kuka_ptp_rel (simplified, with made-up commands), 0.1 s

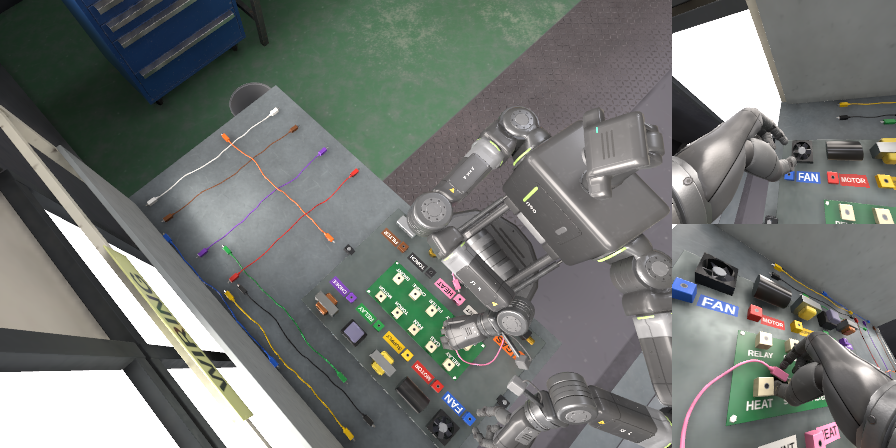R joints 98 -8 -95 91 55 -100 113, 454 138 35, 0 0 -100, 96 -26 0, 11, tips 15 28 124, 15 65 125, 6 44 74, -10 40 66, -21 39 60. L joints 98 64 -71 114 62 -84 90, 552 292 183, 21 -31 -93, -82 -57 0, 11, tips 15 -28 124, 15 -65 125, 6 -44 74, -10 -40 66, -22 -39 60. Torso joints 193. Base. Camera 748 26 1169, -17 -29 -94, -84 54 -1

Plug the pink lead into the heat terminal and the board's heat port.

R: GRIP(5.5)
R: SET_thumb({thumb_x 0.0, thumb_y 2.1, thumb_z 0.0})
R: SET_index({index_x 0.2, index_y -2.1, index_z 0.0})
L: GRIP(11.5)
